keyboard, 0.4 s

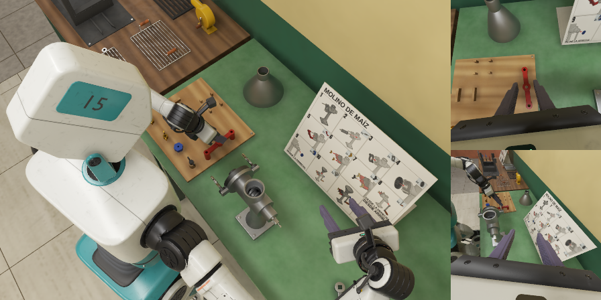R 184 940 343, -16 64 75, 98 0 21, 60. L -131 1197 710, 31 91 28, 67 0 -74, 42. Base. Camera 2096, -8 88 48, 100 9 0

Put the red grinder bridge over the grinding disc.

L> d4 f30 w5
